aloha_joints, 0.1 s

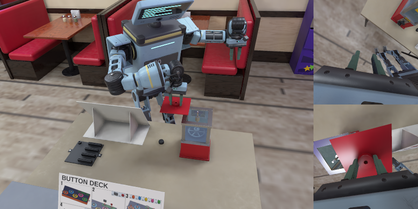R joints 97 33 -77 102 89 -101 113, 453 -138 332, 0 0 -100, -70 -72 0, 43. L joints 74 68 -30 119 94 -115 21, 377 370 429, 15 -8 -99, -43 -90 1, 36. Torso joints 499. Base. Camera 1305 -739 1074, -71 40 -58, 52 85 -5
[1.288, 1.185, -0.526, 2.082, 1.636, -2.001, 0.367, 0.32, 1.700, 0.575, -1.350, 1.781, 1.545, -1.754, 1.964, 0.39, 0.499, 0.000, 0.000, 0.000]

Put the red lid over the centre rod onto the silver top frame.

[1.288, 1.186, -0.526, 2.082, 1.636, -2.001, 0.365, 0.32, 1.705, 0.540, -1.352, 1.732, 1.538, -1.755, 1.950, 0.30, 0.499, 0.000, 0.000, 0.000]
